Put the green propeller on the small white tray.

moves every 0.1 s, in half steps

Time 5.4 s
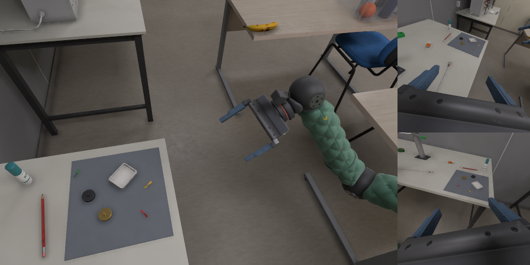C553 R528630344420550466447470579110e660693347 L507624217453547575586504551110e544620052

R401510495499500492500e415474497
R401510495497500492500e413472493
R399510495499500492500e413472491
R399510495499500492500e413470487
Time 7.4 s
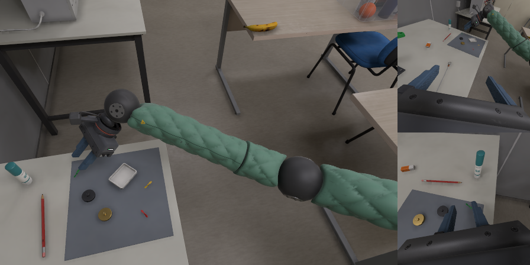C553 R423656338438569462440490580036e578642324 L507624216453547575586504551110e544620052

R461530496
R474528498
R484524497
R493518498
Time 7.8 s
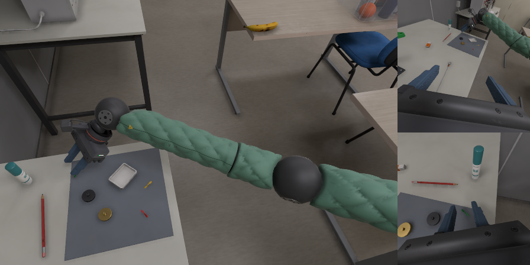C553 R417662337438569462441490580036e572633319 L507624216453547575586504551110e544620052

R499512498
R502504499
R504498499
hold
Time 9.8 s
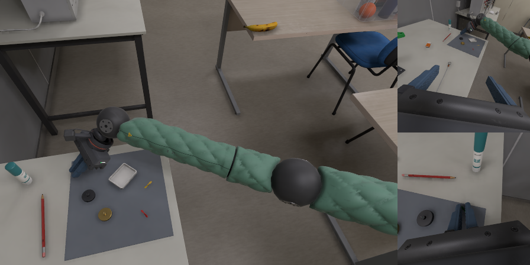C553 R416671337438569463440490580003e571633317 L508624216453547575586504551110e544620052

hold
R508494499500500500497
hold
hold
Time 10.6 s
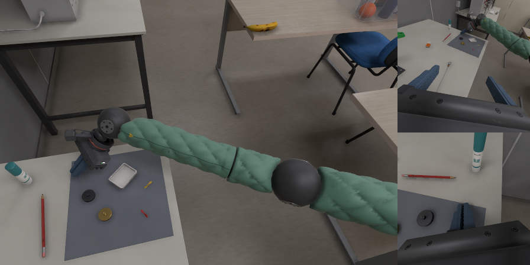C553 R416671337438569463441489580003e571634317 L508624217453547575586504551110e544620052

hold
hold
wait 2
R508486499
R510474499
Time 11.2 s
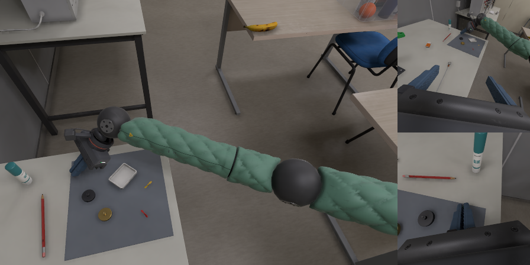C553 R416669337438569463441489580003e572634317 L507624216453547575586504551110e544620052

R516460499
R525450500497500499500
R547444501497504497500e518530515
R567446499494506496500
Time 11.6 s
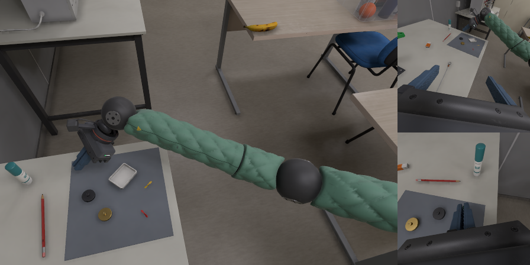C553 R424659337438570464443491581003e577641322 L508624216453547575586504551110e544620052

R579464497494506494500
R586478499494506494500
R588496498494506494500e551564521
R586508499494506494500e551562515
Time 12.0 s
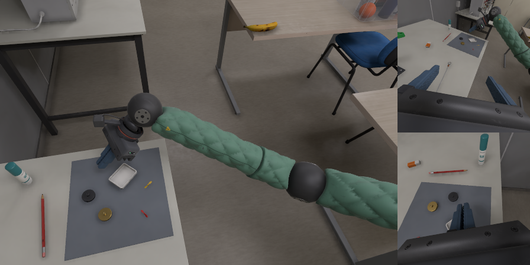C553 R442656336439571465447497585003e590657329 L508624217453547575586504551110e544620052

R570520496494504494500e540550508
R554526499496504495500
R534526499
R517520501
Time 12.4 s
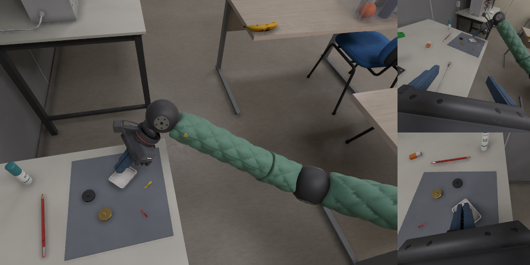C553 R452661336440572465449500586003e599668331 L508624217453547575586504551110e544620052

R508514499
R504506501
R503500501
hold
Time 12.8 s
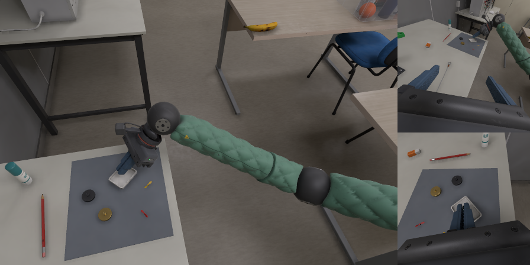C553 R452663336441572465449500586003e600669331 L508624217453547575586504551110e544620052

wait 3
R504494499
hold
R504494501
hold
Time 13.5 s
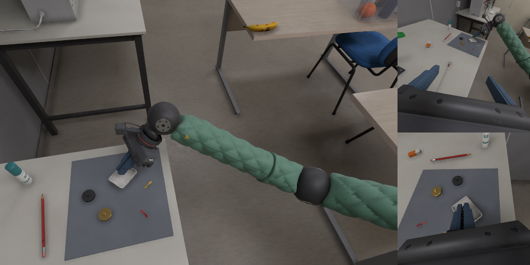C553 R452663336441572465449500586003e600669331 L508624216453547575586504551110e544620052

R503496501
hold
R503504501
R501518502
R501524502
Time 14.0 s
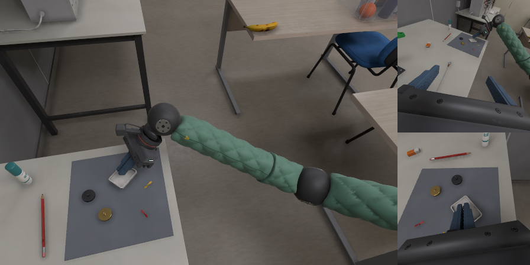C553 R452665336441572465449500586003e601669331 L508624216453547575586504551110e544620052

R500522500
R500518500
R503512501
R504506501
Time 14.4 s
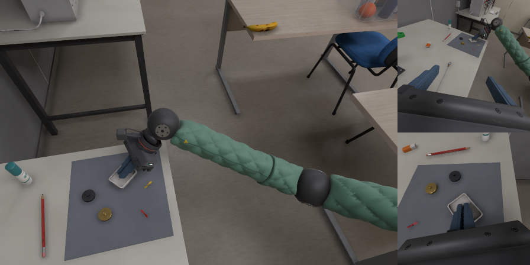C553 R452670336440572465449500586003e602671331 L507624216453547575586504551110e544620052

hold
hold
R503498501500500500510
hold
hold
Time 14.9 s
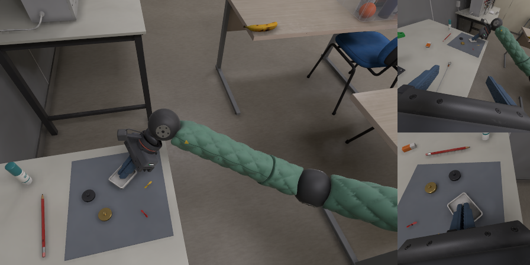C553 R452670336440572465449500586004e602671331 L508624216453547575586504551110e544620052

hold
R502496499
R502486499e486492490
R503472501e483486493
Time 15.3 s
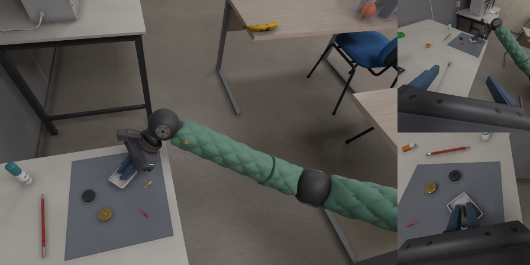C553 R452669336440572465449500586013e601671330 L507624217453547575586504551110e544620052

R507452502e484480501
R511438507500500500540e484474508
R518422511500500500540e485472513
R528414514500500500540e492470520
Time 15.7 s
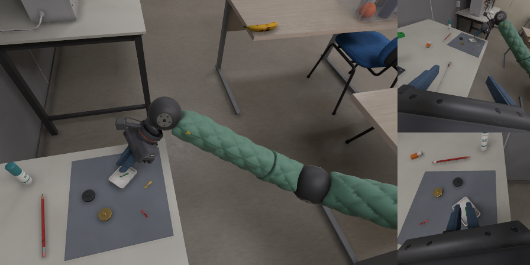C553 R454657337440572465449500586021e600667333 L508624216453547575586504551110e544620052

R539418521500500500540e500474525
R547426529500500500540e506480525
R545446527498500501540
R534464520498500501529
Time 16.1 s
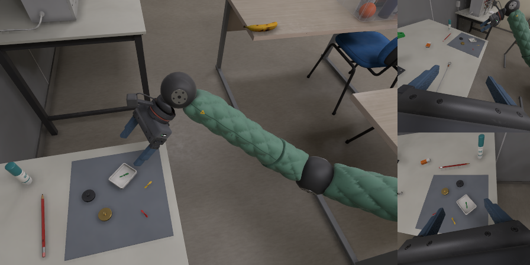C553 R462642342440572465449500586100e603664339 L508624216453547575586504551110e544620052

R520484510
hold
hold
R503496501
hold
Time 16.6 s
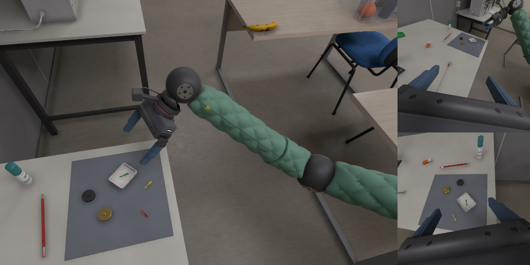C553 R465640344440572465449500586110e604664340 L507624216453547575586504551110e544620052

hold
R503496501
hold
hold
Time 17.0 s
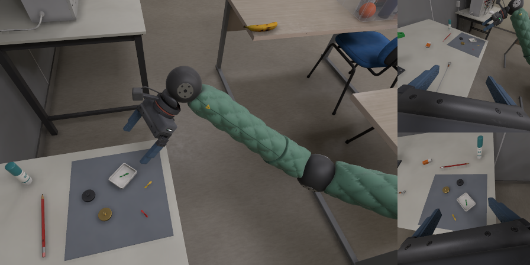C553 R465640344440572465449500586110e604664340 L508624217453547575586504551110e544620052

hold
hold
hold
hold
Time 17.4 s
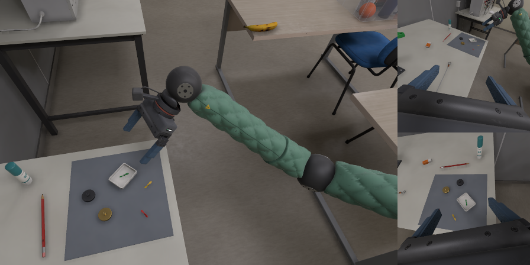C553 R465640344440572465449500586110e604664340 L508624216453547575586504551110e544620052

done
